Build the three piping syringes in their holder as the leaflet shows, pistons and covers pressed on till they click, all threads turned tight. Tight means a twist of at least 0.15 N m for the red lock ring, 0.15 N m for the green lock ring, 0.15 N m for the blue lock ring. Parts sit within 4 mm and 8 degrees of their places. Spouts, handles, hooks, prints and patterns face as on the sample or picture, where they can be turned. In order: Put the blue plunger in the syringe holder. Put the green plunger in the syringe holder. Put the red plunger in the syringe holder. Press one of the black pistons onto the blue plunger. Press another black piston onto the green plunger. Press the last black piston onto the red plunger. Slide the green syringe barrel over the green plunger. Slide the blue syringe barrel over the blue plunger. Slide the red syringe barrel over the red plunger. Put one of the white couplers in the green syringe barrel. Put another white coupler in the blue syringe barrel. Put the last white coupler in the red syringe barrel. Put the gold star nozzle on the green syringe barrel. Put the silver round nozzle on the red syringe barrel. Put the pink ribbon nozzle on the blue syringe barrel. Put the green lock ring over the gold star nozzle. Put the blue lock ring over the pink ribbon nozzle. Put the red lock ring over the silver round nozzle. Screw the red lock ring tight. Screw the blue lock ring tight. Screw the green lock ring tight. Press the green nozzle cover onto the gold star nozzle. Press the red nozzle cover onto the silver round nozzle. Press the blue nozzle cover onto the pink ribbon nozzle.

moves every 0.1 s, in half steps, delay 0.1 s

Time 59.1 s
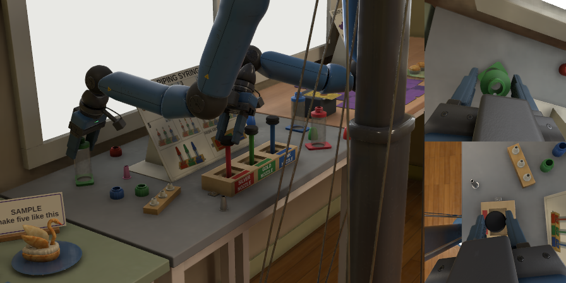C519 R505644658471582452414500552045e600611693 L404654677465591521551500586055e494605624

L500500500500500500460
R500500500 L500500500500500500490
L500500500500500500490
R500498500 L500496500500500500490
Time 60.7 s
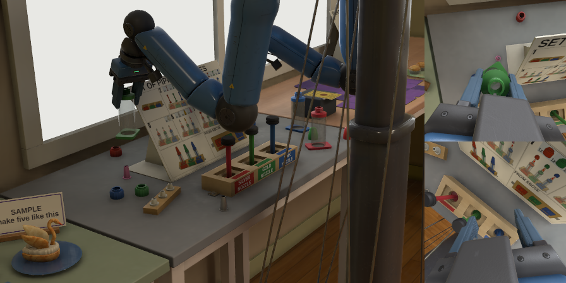C519 R514634709475595483491516598069e595611690 L443618667476591533583502555045e511610614

R523500638516590485500 L615476546503534503500
R523498636518590485500 L603478570503534503500
R523496636517590489500 L591480590503532503500
R523496636516588491500 L580480602503530503500
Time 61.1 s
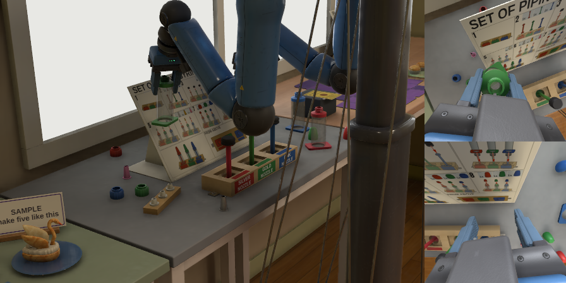C519 R520633739482598508557503582069e589611692 L467612678482590540594505533045e520611610

R523496636516588491500 L573480604503528503500
R524496634518588494500 L571480597503522503500
R524494632520586500500 L553484575502514502500
R524492632523582507500 L534490549
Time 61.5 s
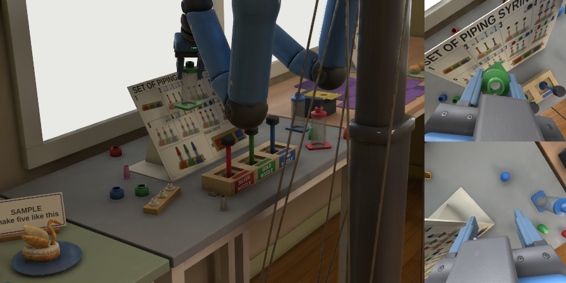C519 R525632768499597526595493530069e579610702 L483608699487589544599507516045e517610619

R523492628525568509500 L518496522
R521492619521552509500 L507498506
R515494591513530507500
R509496559507512504500
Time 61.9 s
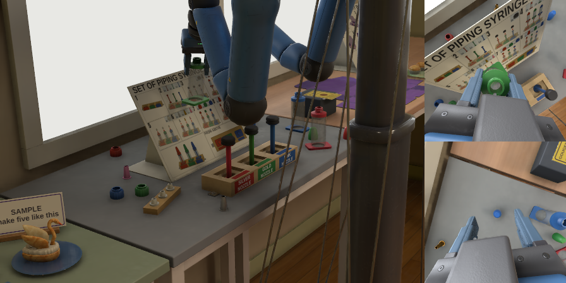C519 R530631797508592538598499482069e571606716 L486607704487589544599507514045e516610624

R504498529 L500500500
hold
R500500500
hold
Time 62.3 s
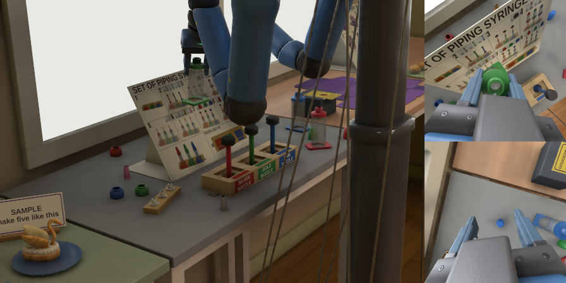C519 R530631800508591540598500480069e571606717 L486607704487589544599507514045e516610624

hold
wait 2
L502498498
hold
hold
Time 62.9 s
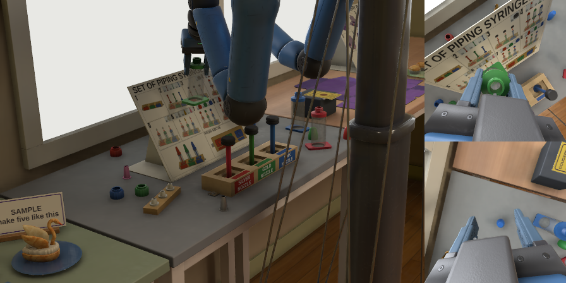C519 R530631800508591540598500481069e571606717 L486607704487589544599507514045e516610624

hold
L500500500 B497499500
B490495500
B480489500
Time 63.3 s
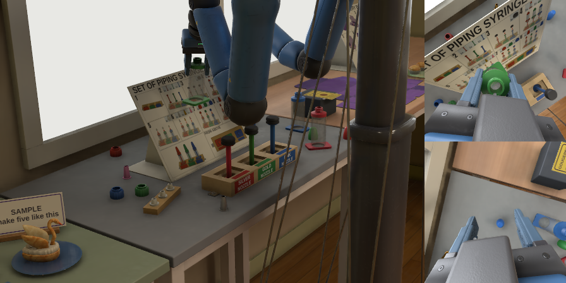C519 R531631800508591540598500481069e571606717 L486608704488589544599507514045e516610624

B470483500
B463480500
B458477500
B456476500
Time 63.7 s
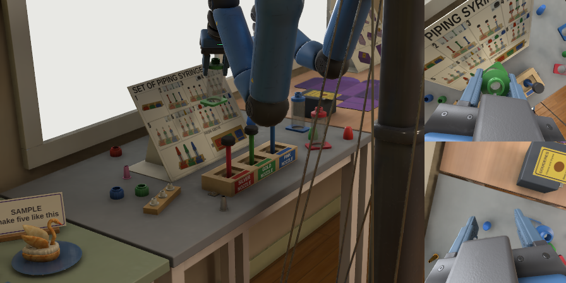C519 R550631797508591540598500480069e590606714 L505607701487589544599507514045e535610620

B457477500
B461480500
B468483500
B476487500
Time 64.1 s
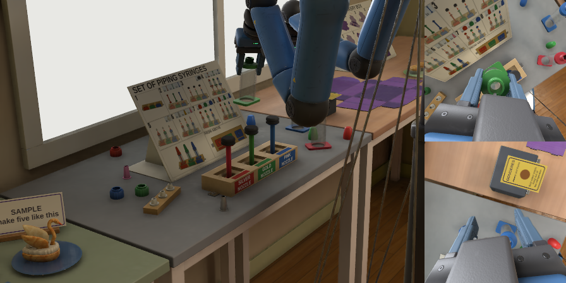C519 R568631794507591540598500481069e606606711 L524607697487589544599507514045e551610618

L494502501500500498500 B486492500
hold
hold
hold
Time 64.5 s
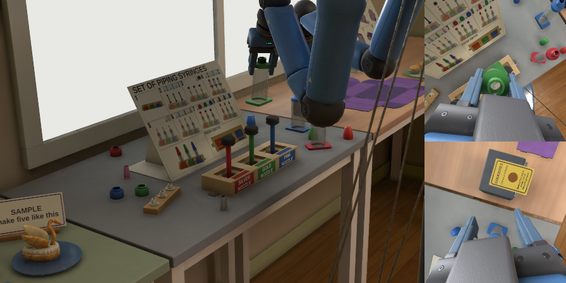C519 R574631793507591540598501481069e614606710 L530607696487589545599507515045e559610616

hold
hold
hold
hold
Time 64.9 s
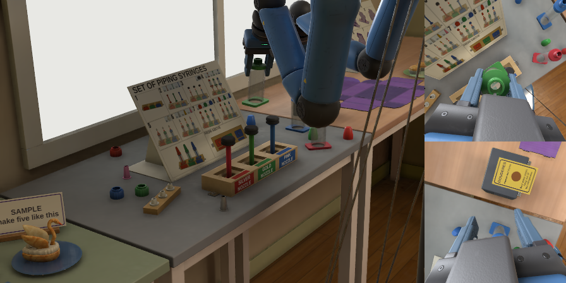C519 R573631793508591540598500481069e613606710 L528608696488589545599506514045e559610616

hold
hold
hold
R491506484500496500500 L491508484498500498500
